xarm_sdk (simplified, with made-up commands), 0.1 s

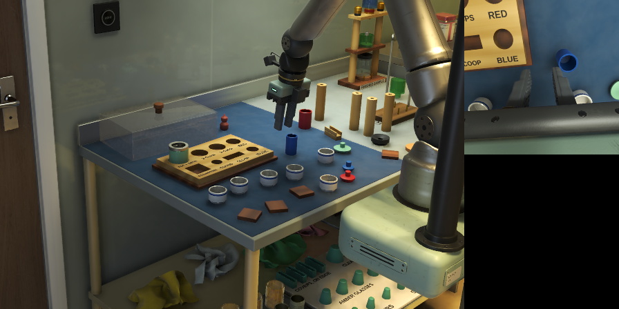R 535 -79 97, 13 0 -99, 0 -100 0, 28. Camera -627 1219 738, 66 -64 -39, -68 -73 3
arm.set_servo_cartesian([534.9, -78.7, 97.2, -179.8, -7.6, 0.1])
arm.set_gripper_position(215)

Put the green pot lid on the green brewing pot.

arm.set_servo_cartesian([512.7, -128.8, 92.2, -180.2, -4.9, 0.1])
